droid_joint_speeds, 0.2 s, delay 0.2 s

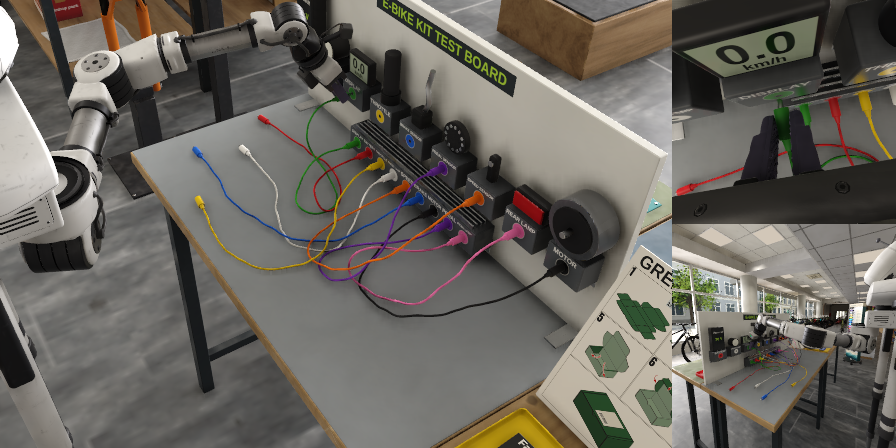R joints -64 99 82 83 -87 -70 -22, 888 209 173, 51 -1 -86, 0 -100 1, 13. Torso joints 604. Base. Camera 141 -952 1036, 40 63 -67, 84 -54 0

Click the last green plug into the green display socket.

[0.06, -0.03, 0.01, -0.08, 0.08, 0.08, 0.02, 1.00, 0.000, -0.002, 0.000, 0.00]
